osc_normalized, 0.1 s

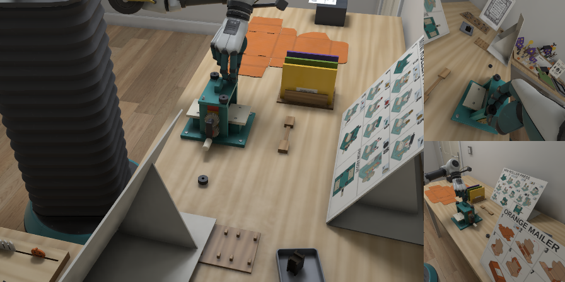R 557 -302 136, -1 0 -100, -41 -91 0, 16, tips 13 30 124, 24 63 125, 5 60 125, -10 42 56, -22 42 51. Base. Camera 522 -1341 720, -2 79 -61, 100 1 -1

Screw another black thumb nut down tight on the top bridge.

[-0.005, 0.005, 0.002, 0.002, -0.001, 0.268, 0.52, 0.003, -0.015, 0.000, -0.001, 0.018, 0.001, 0.000, 0.018, 0.001, 0.000, 0.000, 0.000, 0.000, 0.000, 0.000, 0.000, 0.000, 0.000]
